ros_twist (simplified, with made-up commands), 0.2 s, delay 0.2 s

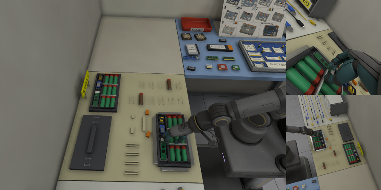R 425 111 844, 14 0 -99, 99 -1 14, 21, tips 13 23 104, 20 57 105, 6 56 106. Base. Camera 566 480 1558, -3 -64 -76, -100 0 4

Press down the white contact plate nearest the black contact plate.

twist: {linear: {x: 0.000, y: -0.001, z: -0.016}, angular: {x: 0.00, y: 0.00, z: 0.00}}
gripper: {position: 0.022}
thumb: {thumb_x: 0.000, thumb_y: 0.000, thumb_z: 0.000}
index: {index_x: 0.000, index_y: 0.000, index_z: 0.000}
middle: {middle_x: 0.000, middle_y: 0.000, middle_z: 0.000}
cmd_vel: {linear: {x: 0.000, y: 0.000}, angular: {z: 0.00}}
